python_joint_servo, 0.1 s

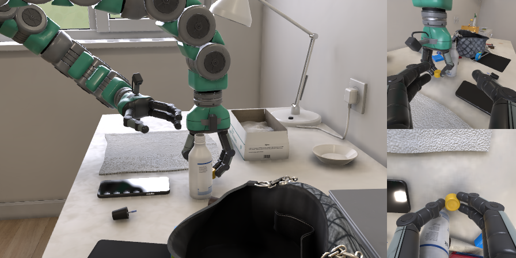R joints 1 23 5 9 -3 25 4, 793 -314 35, 1 0 -100, 97 -23 1, 18, tips 0 -18 145, 12 16 146, -12 18 147. L joints -50 22 34 14 64 23 -42, 725 -208 119, 19 -97 -17, -98 -19 0, 72, tips 0 45 146, 12 -44 147, -12 -44 147. Camera 407 -1041 390, 41 86 -30, 90 -44 -2
right.servo_j([0.022, 0.400, 0.080, 0.151, -0.059, 0.442, 0.078])
right.gripper.move(0.018)
right.move_thumb(0.000, -0.018, 0.145)
right.move_index(0.012, 0.016, 0.146)
right.move_middle(-0.012, 0.018, 0.147)
left.servo_j([-0.880, 0.378, 0.589, 0.253, 1.110, 0.401, -0.740])
left.gripper.move(0.072)
left.move_thumb(0.000, 0.045, 0.146)
left.move_index(0.012, -0.044, 0.147)
left.move_middle(-0.012, -0.044, 0.147)

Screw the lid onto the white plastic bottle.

right.servo_j([0.038, 0.385, 0.067, 0.141, -0.054, 0.471, -0.032])
right.gripper.move(0.003)
right.move_thumb(0.000, -0.010, 0.142)
right.move_index(0.012, 0.011, 0.144)
right.move_middle(-0.012, 0.010, 0.144)
left.servo_j([-0.849, 0.398, 0.517, 0.256, 1.248, 0.394, -0.765])
